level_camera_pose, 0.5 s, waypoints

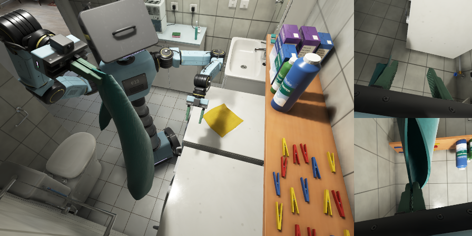R -193 278 325, 84 38 -38, 34 18 92, 3. L 66 773 550, -22 67 -71, 96 0 -30, 60. Camera 1975, -2 81 59, 100 3 0
R452569331584538462534518592003 L516693387478567429596500470060

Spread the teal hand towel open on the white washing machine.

R452582331585537463533518593000 L516705387
